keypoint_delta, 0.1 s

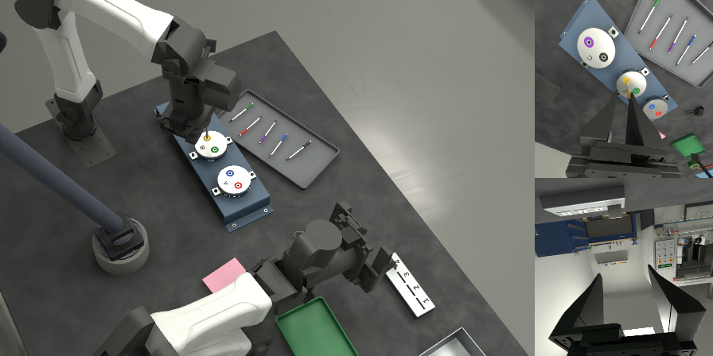R 245 1177 619, 81 25 54, -57 7 82, 75. L -66 1189 900, 4 100 2, 92 -3 -40, 20. Camera 1306, 4 84 54, 100 -5 0

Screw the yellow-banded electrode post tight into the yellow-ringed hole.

R500500500 L501501498497499510500499490
